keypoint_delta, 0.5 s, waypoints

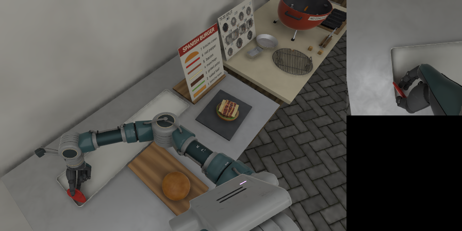R -350 827 206, -1 60 -80, -16 79 60, 19, tips 15 27 125, 24 59 126, 6 62 126, -10 40 66, -21 39 59. Base. Camera 878, 3 83 56, 100 -4 0

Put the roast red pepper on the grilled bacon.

R499506505498515510504486488t500511500i500489499m500489500r500500500l500500500
